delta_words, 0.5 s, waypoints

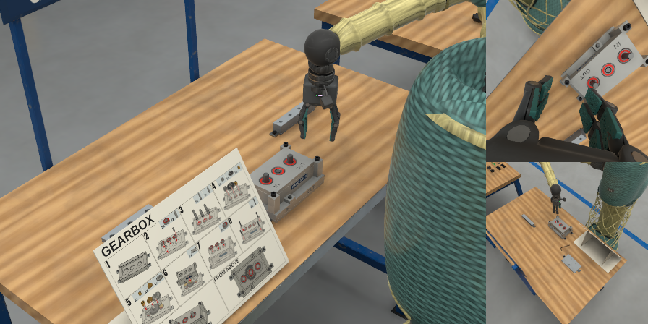R 166 1073 1552, 0 100 -1, -98 0 18, 60. Base. Camera 1242, -1 60 80, 100 2 0

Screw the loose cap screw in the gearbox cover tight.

R left 1 up 34 tipaway 0 B500500500
